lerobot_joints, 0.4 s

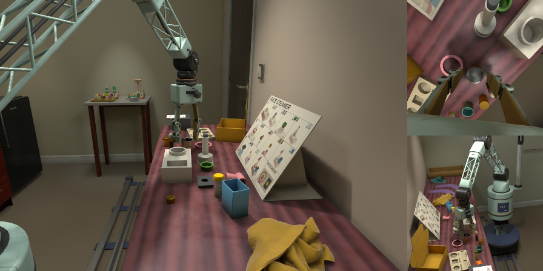R joints 32 43 89 0 48 -63, 753 -458 69, 0 0 -100, -50 86 0, 79. Torso joints 21. Base. Camera -388 -441 423, 95 -8 -29, -8 -100 0
{"j1.pos": 32.3, "j2.pos": 43.3, "j3.pos": 88.9, "j4.pos": 0.0, "j5.pos": 47.9, "j6.pos": -62.5, "grip.pos": 45, "t1.pos": 20.8, "forward.pos": 0.0, "left.pos": 0.0, "turn_left.pos": 0.0}

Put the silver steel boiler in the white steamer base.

{"j1.pos": 32.3, "j2.pos": 43.4, "j3.pos": 88.9, "j4.pos": 0.0, "j5.pos": 47.9, "j6.pos": -62.5, "grip.pos": 17, "t1.pos": 20.8, "forward.pos": 0.0, "left.pos": 0.0, "turn_left.pos": 0.0}
